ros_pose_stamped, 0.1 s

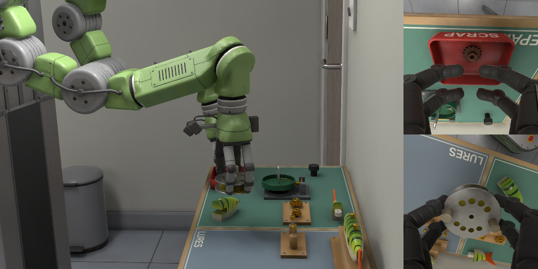R 551 -111 897, 0 0 -100, -57 82 0, 58, tips 19 -37 146, 18 37 146, -18 39 146, -18 -37 146. L 432 179 823, 24 7 -97, -29 96 0, 18, tips 19 17 130, 18 -17 130, -18 -17 130, -18 16 130. Base. Camera 1023 -1315 1359, -40 88 -27, 92 40 -4
right_pose: {position: {x: 0.5511, y: -0.1109, z: 0.8973}, orientation: {x: 0.296, y: -0.955, z: 0.000, w: 0.001}}
right_gripper: {position: 0.0580}
right_thumb: {thumb_x: 0.0187, thumb_y: -0.0367, thumb_z: 0.1464}
right_index: {index_x: 0.0184, index_y: 0.0373, index_z: 0.1463}
right_middle: {middle_x: -0.0184, middle_y: 0.0388, middle_z: 0.1465}
right_ring: {ring_x: -0.0184, ring_y: -0.0368, ring_z: 0.1463}
left_pose: {position: {x: 0.4316, y: 0.1786, z: 0.8228}, orientation: {x: -0.147, y: 0.981, z: 0.018, w: 0.125}}
left_gripper: {position: 0.0176}
left_thumb: {thumb_x: 0.0185, thumb_y: 0.0168, thumb_z: 0.1302}
left_index: {index_x: 0.0184, index_y: -0.0167, index_z: 0.1302}
left_middle: {middle_x: -0.0184, middle_y: -0.0166, middle_z: 0.1302}
left_ring: {ring_x: -0.0184, ring_y: 0.0163, ring_z: 0.1304}
base: {forward: 0.0000, left: 0.0000, turn_left: 0.000}

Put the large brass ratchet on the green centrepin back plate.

right_pose: {position: {x: 0.5511, y: -0.1109, z: 0.8976}, orientation: {x: 0.296, y: -0.955, z: 0.000, w: 0.001}}
right_gripper: {position: 0.0433}
right_thumb: {thumb_x: 0.0181, thumb_y: -0.0252, thumb_z: 0.1448}
right_index: {index_x: 0.0194, index_y: 0.0195, index_z: 0.1426}
right_middle: {middle_x: -0.0174, middle_y: 0.0190, middle_z: 0.1418}
right_ring: {ring_x: -0.0174, ring_y: -0.0195, ring_z: 0.1425}
left_pose: {position: {x: 0.4551, y: 0.1676, z: 0.8523}, orientation: {x: -0.164, y: 0.978, z: 0.020, w: 0.124}}
left_gripper: {position: 0.0195}
left_thumb: {thumb_x: 0.0185, thumb_y: 0.0178, thumb_z: 0.1302}
left_index: {index_x: 0.0184, index_y: -0.0177, index_z: 0.1302}
left_middle: {middle_x: -0.0184, middle_y: -0.0185, middle_z: 0.1302}
left_ring: {ring_x: -0.0184, ring_y: 0.0183, ring_z: 0.1304}
base: {forward: 0.0001, left: 0.0001, turn_left: 0.000}
